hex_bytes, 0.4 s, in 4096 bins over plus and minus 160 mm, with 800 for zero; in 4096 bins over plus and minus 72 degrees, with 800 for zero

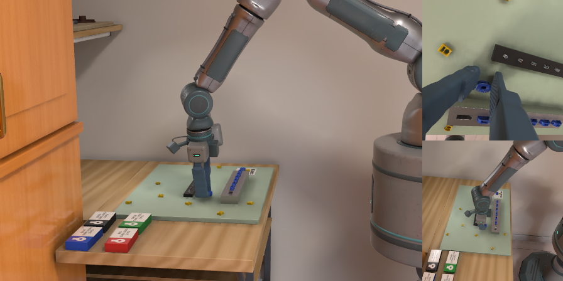R -24 504 1771, 6 98 18, 16 -19 97, 22. Base. Camera 536, 0 21 98, 100 1 0

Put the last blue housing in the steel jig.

7F7821772800800800CC8800800800
